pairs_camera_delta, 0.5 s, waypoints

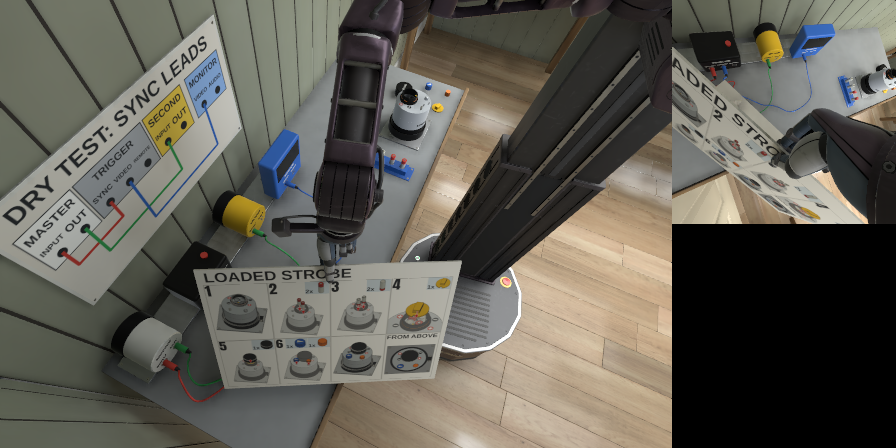R -10 79 582, 1 90 44, -10 -43 90, 0, tips 13 31 104, 20 41 105, 6 40 105, -9 36 47, -18 35 43. Base. Camera 1644, 5 -49 -87

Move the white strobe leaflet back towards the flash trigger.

position x=-16 y=+4 z=-3 rotation rx=+0.8 ry=-10.7 rz=-19.1 grip=+1 thumb thumb_x=+7 thumb_y=+41 thumb_z=-30 index index_x=-7 index_y=-21 index_z=-13 middle middle_x=-3 middle_y=-21 middle_z=-15 ring ring_x=+0 ring_y=+0 ring_z=+0 little little_x=+1 little_y=-1 little_z=+1
